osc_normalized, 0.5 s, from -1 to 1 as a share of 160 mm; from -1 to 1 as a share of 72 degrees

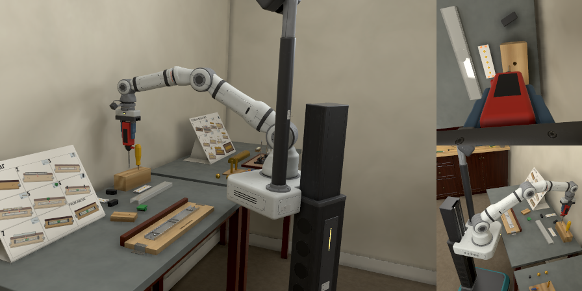R 661 383 252, -1 -1 -100, 90 43 -1, 42. Base. Camera -1022 1171 587, 77 -60 -20, -61 -79 3

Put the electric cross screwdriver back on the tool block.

[0.077, -0.030, -0.057, 0.000, 0.000, 0.000, 0.42, 0.000, 0.000, 0.000]
